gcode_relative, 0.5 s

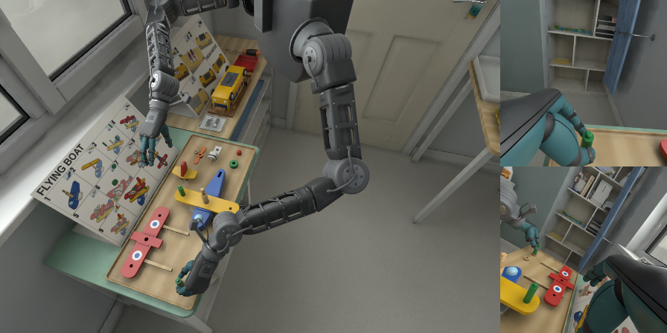R 547 124 167, 17 28 -94, 68 67 32, 96, tips 15 -12 123, 23 106 124, 6 106 125, -10 41 66. L 617 509 52, 57 -30 -77, -46 -89 0, 8, tips 15 -30 124, 16 -62 125, 6 -43 74, -10 -41 66. Base. Camera 500 781 867, -23 -55 -81, -91 42 -3

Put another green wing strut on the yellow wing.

T2 G91 G1 X0.0 Y0.0 Z0.0 A0.0 B0.0 C0.0 S0.0
T2 M100 (thumb) 0.7 -8.8 -1.7
T2 M100 (index) 1.5 9.6 -3.2
T2 M100 (middle) 0.1 0.1 -1.9
T2 M100 (ring) 0.0 0.7 -2.1
